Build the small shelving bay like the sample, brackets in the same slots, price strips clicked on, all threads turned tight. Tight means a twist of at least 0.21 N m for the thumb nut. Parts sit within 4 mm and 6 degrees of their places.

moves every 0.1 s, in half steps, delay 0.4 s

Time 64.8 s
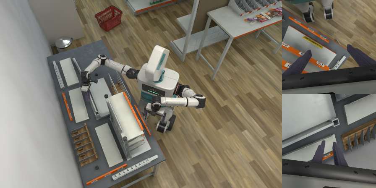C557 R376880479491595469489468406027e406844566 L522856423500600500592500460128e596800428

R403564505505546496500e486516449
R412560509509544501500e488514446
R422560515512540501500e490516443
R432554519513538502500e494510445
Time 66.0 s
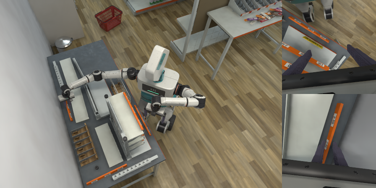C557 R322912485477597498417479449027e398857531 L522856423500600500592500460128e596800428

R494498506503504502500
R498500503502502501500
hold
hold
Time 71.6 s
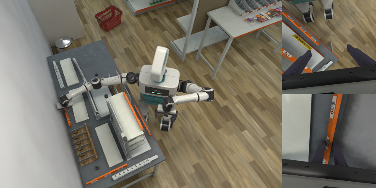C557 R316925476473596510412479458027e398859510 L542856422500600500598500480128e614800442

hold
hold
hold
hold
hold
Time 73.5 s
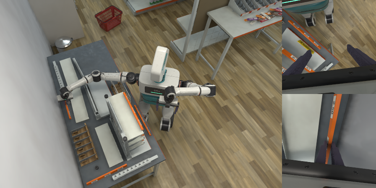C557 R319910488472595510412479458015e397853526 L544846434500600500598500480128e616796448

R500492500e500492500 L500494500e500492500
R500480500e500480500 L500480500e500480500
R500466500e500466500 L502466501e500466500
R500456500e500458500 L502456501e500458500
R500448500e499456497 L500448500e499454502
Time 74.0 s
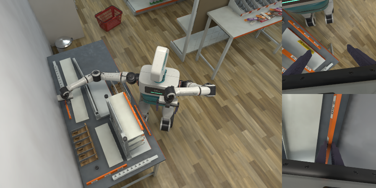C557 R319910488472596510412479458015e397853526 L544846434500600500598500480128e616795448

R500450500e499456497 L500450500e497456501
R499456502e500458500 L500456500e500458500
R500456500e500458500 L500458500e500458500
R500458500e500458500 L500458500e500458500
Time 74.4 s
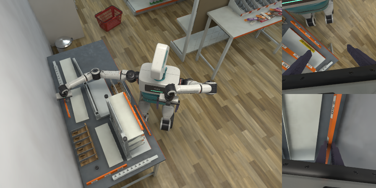C557 R319901488472596510412479458015e397847526 L545838434500600500598500480128e616789449

R500460500e500458500 L500460500e500460500
R500462500e500460500 L500460500e500460500
R500460500e500460500 L500460500e500460500
R500460500e500460500 L500460500e500460500
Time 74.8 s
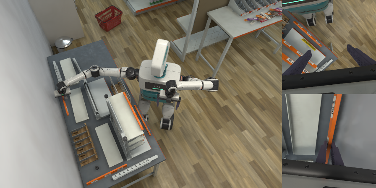C557 R319891488472596510412479458015e397837526 L544827434500600500598500480128e616779449

R500462500e500460500 L500462500e500460500
R500466500e500460500 L500468500e501462498
R500478500e501466503 L500478500e504468498
R500490500 Le503484499
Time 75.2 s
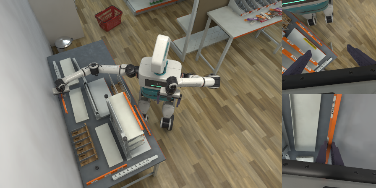C557 R319884489472596510412479458015e397828526 L544819434500600500598500480128e616770449

hold
hold
hold
hold
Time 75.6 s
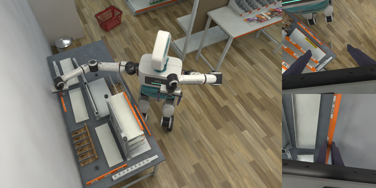C557 R319876488472596510412479458015e397820526 L545812434500600500598500480128e616762449

hold
B501500495
B502500486
B504500476
R499500502 B505500467
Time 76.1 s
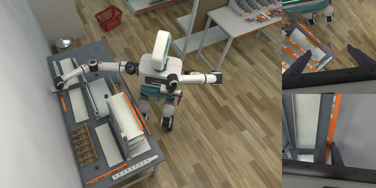C557 R319876489472596510412479458015e397819527 L544812434500600500598500480128e616762449

R498500503 B506500458
B508500449
R501500503 L497500501 B509499442
B510499436
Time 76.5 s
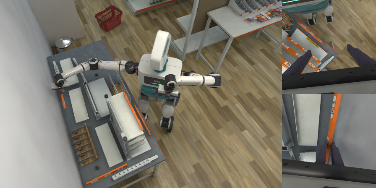C557 R317876499473596512410479463015e397819531 L540812433500600500597500475128e613762445

B511499431
R501500503 B511499426
B512499423
B512499421
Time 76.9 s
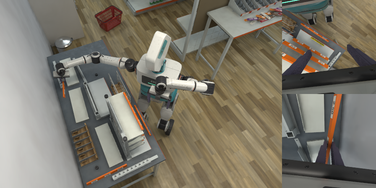C557 R316876532475595516405479478015e400819549 L524812430500600500591500460128e600761431

B512499421
B512500421
B512500423
B511499426
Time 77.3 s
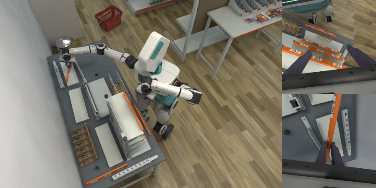C557 R323876577479596521402479500015e409819574 L502812430500600500580500440128e577761414

B511499431
B510499436
R499498497 B509500442
B508500449
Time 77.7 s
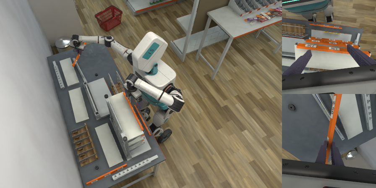C557 R341876622485596525405479524015e424819598 L480812436500600500563500422128e549761402

B506500458
R498500499 B505499467
L501498498 B504500476
B502500485
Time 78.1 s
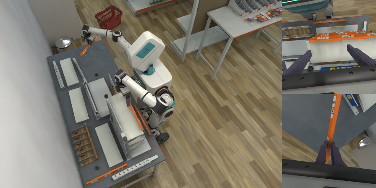C557 R363876653490596528411479541015e440819615 L464812444500600500547500412128e523761398

R498498496 L502500497
L503500499
hold
hold
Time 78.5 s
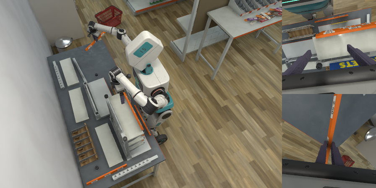C557 R375877666493596528416479549015e450819622 L457812449500600500539500408128e510761397

hold
R499500494
R495508465500496500500
R490516433500492500500
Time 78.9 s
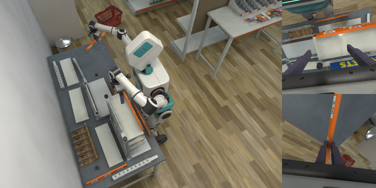C557 R376876666493596529416479550015e451819623 L457812449500600500538500408128e509762397

R484522412498486499500
R478524401498482499500
R474526396498478499500
R471526396496476499500
R467524398496476499500
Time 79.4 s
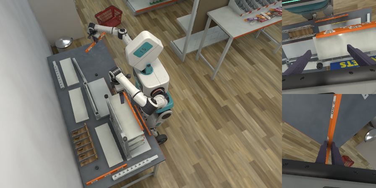C557 R374878659492595529414479547015e453819624 L457812449500600500538500408128e509762397

R465522397497476501500
R463522398498476499500
R463522398498476499500
R463520398500476500500
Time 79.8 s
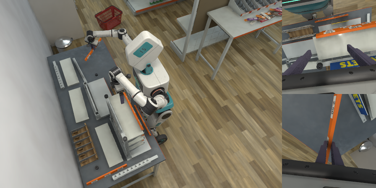C557 R369884637488596526408480533015e452820623 L457812449500600500538500408128e509762397

R464518399500476500500
R464518399500476500500
R464518399498476499500
R465518397499478497500e452512449
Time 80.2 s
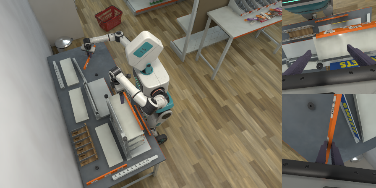C557 R361889614485596522403481516015e444824618 L457812449500600500538500408128e509762397

R468516397501478498500
R471514396501478498500
R474518398502480497500
R478518396502482497500
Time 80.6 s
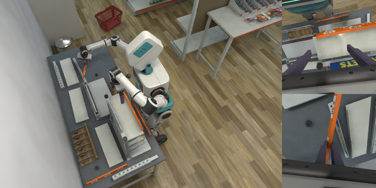C557 R354892594481596520402481500015e434829609 L457812449500600500538500408128e509762397

R482516394502484497500
R489516394503486495500
R497518394503486495500
R504518394503486495500
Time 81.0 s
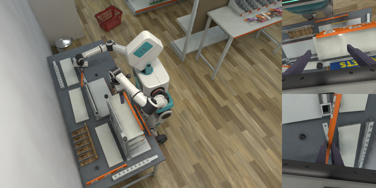C557 R346897569481597517403484482015e424832596 L457812449500600500538500408128e509761397

R512520397503488492500
R520522398504492491500
R529524399504494491500
R540526404504496491500
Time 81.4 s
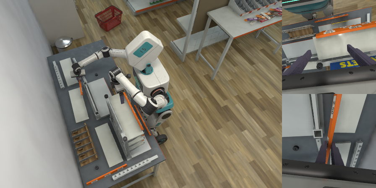C557 R344901545483597518405488470015e416834578 L457812449500600500538500408128e509761397

R548528411502498489500
R549530424501500491500
R545530441501500491500
R531528461500500493500
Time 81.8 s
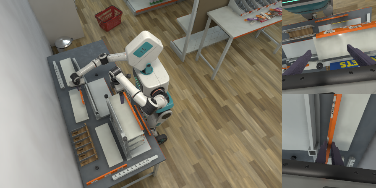C557 R348905522488597520407496464015e413836558 L457812449500600500538500408128e509761397

R516524477501500496500
R505514489
R501504496
hold
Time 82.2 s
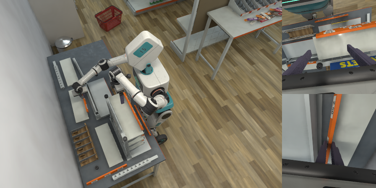C557 R358912506495598521407503463015e414839545 L457812449500600500538500408128e509761397

R500500500
hold
R496502499
R491502499
R491502496500498500500
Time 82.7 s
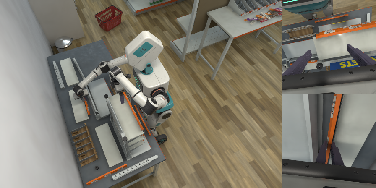C557 R360915502497598522407505463015e415840541 L457812449500600500538500408128e509761397

R491504496
R491506499
R492508497498500499500
R494508498
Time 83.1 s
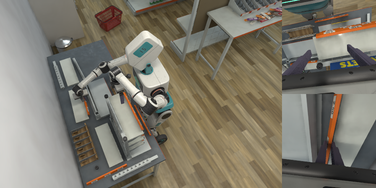C557 R359916502497598522407505463015e415840539 L457812449500600500538500408128e509761397

R497510498
R498512499
R500512500
R500510500
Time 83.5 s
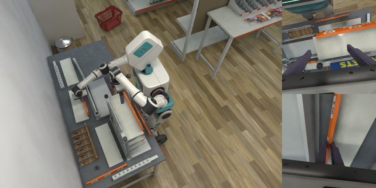C557 R357917502498598521408506462015e416839535 L457812449500600500538500408128e509761397

R500510500
R500510500
R500512500
R500514500500500500500
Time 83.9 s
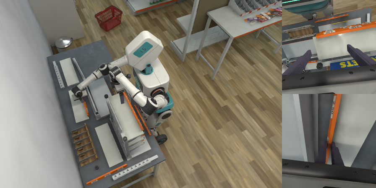C557 R357920501497598521408506462014e417840533 L457812449500600500538500408128e509761397

R500514500
R500520500
R500524500
R500524500
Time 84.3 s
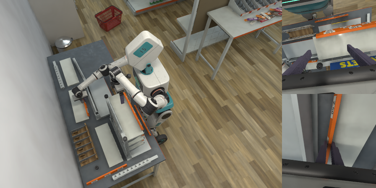C557 R357921501498598521408506462014e417840532 L457812449500600500538500408128e509761397

hold
hold
R500500500499500504500
R500476500497500508500
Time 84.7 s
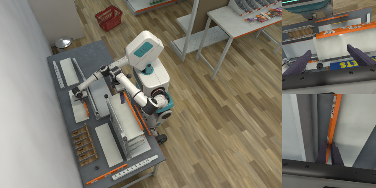C557 R357922501498598521408506462014e418840530 L457812449500600500538500408128e509761397

R502458501496500509500
R503446502497500508500
R511432502497500505500
R520416506497500505500
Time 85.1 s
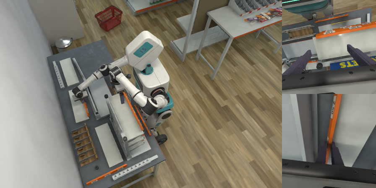C557 R357921501496598521408505462014e417841532 L457813449500600500538500408128e509762397

R537416513496498509500e490486575
R553426519497498512500
R572446529496498514500
R586466536494498513500
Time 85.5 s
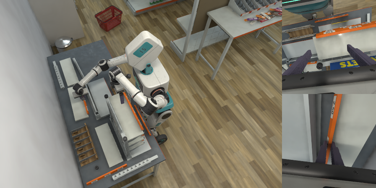C557 R359909502492598519408500462014e414838545 L457812449500600500538500408128e509761397

R596484540496496509500
R597496541498496506500
R600506541e516492562
R602512542501498496500e516490552
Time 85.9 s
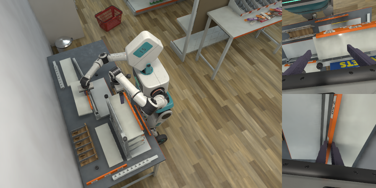C557 R372895507482597516409489460014e413836563 L457812449500600500538500408128e509762397

R602520542505498489500
R599528540506498484500
R584540533506498484500
R565548525506498487500
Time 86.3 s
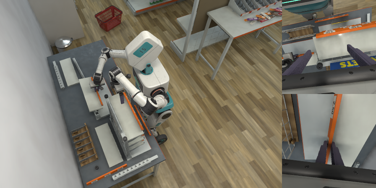C557 R394895516478596514410485458014e417837580 L457812449500600500538500408128e509762397

R539548514504500491500
R518540505
R506520502
R502504501
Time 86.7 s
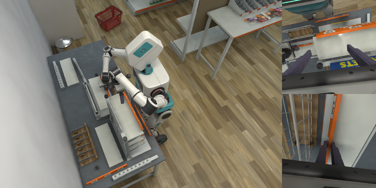C557 R413902524488598518410497456014e421839587 L457812449500600500538500408128e509762397

hold
hold
R499510497501500498500
R499524497502498497500
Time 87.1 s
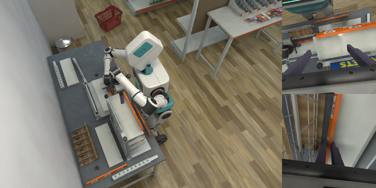C557 R417910525491598519410500457014e422843588 L457812449500600500538500408128e509762397

R499524497504498498500
R499514497
R501506498499500502500
hold
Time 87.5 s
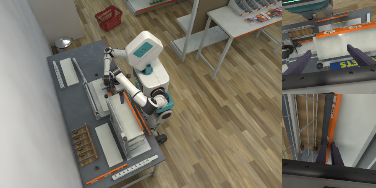C557 R417912525493598520410502456014e422843587 L457812449500600500538500408128e509762397

hold
R500498500
hold
hold
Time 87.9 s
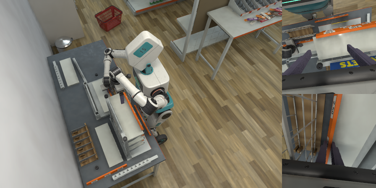C557 R417914525493598521410503456014e422845586 L457812449500600500538500408128e509762397

hold
R500500500500500500516
hold
hold
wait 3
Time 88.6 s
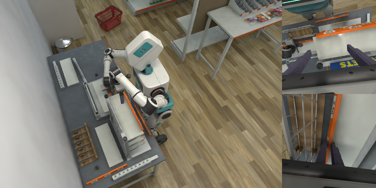C557 R417914525494598521410504456014e422845586 L457812449500600500538500408128e509762397

R500480500 L508514470501498503500
R500460500 L516526436502496508500
R496456495498500499500 L523522412503500514500e567542432
R494464491498500496500 L527508402502506518500e585550432
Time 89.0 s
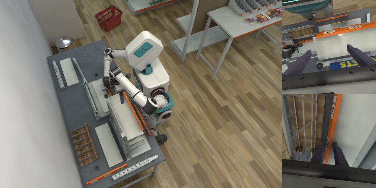C557 R417914525494598521410504456030e422845586 L457812449500600500538500408128e509762397

R483466479491500492500 L531496400502508523500e592562434
R475466466486500488500 L532490399502506526494e594572443
R470464458493500496500 L533484401502504526500e592578453
R471464454503500502500e471468447 L536480404502504526481e587582464
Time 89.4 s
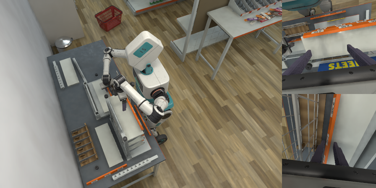C557 R417907524494598520410504456030e421842586 L461816434492600502538505408128e518768387

R471468454510500507500e468448437 L539480403504500527500e580586474
R469472460511500509500e471446439 L542480405507494526473e572586483
R475480469507500507500e481456456 L543480408509490523500
R482486481e489462473 L544480409512486522485
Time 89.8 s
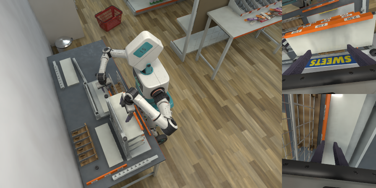C557 R412900518499599514411506455030e419839583 L467814415475597505533513406128e539783374

R491492489 L547482409518480519500
R498496496 L550488408523472516484
L550494411529462510500
L547500419534458503490
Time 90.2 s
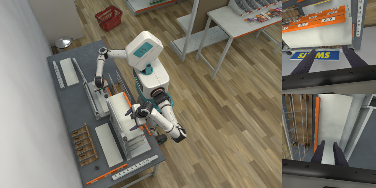C557 R405894509494598521410504456030e413829571 L477809392454588509533526409085e555803370

Re499500502 L538506436531460497500e517518507
L526512455526466493500e517506507
Re498496499 L520516463526466491500e519498508
R500502500502500501500e498498499 L521520461529458488500e520496509
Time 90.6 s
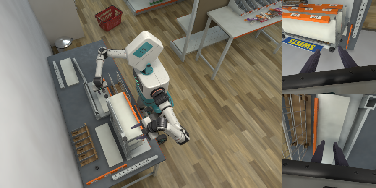C557 R405893508494598521410504456030e412826569 L486807374443581513545545423064e563817371

R500500500e498504499 L521530461533450483500e517494507
R500498500 L519534465533450479497e513496506
Re499500502 L515538471532450478500e509492504
L510542475528448476500e505494503
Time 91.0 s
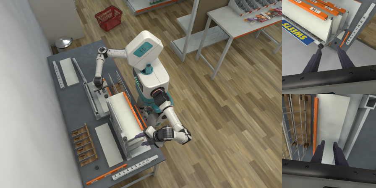C557 R405893508494598521410504456030e412825569 L494810362442580515567558454054e567820373

L507546478528448473500e500496500
L504548483525448473500e497494498
L503552485522448471500e496496499
L500554486520446470500e489496498
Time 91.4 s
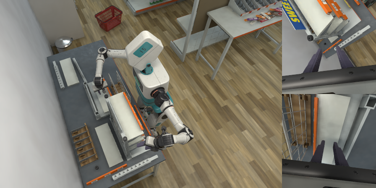C557 R405893508493597521410504456030e412825569 L498818354449585514585552498051e570819374

L496556488518446469500e486496496
L494556491516446470500
L493558493514446468500
L492562494511446466500
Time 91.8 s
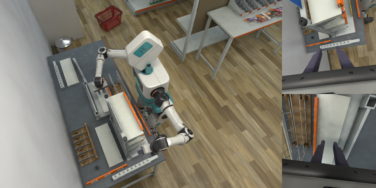C557 R405893508493597521410504456030e412825569 L499829350462592513586529541051e570818374

L489568495509446465500
L488570497506448466500
L488572497503448466500
L484576499502446465500
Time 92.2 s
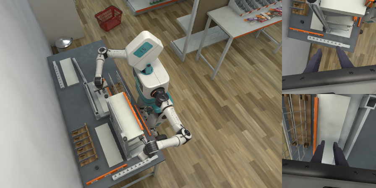C557 R405893508493597521410504456030e412826569 L497842348481597512565503576051e566817372

L481582499500446464500
L479590498497448462500
L478596500494452462500
L477598502492456466500
